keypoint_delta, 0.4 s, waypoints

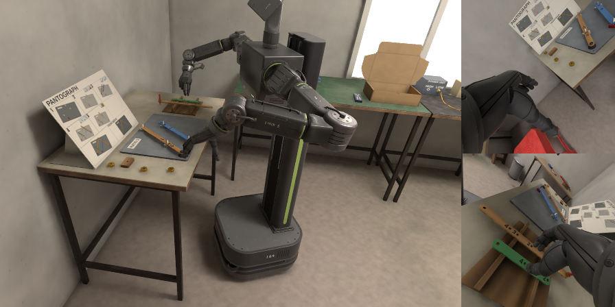R -209 615 1652, 0 100 0, -14 0 -99, 34, tips 12 16 105, 20 62 105, 5 63 105, -8 34 56, -18 33 50. L -59 505 807, 0 100 0, 97 0 -24, 81, tips 13 10 103, 18 -89 104, 3 -90 105, -11 -90 102, -24 -88 86. Base. Camera 699, 3 52 85, 100 -6 0

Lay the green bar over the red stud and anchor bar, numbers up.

R502549500499501495501501504t500500500r500500500l500500500 L500500500 B500500500
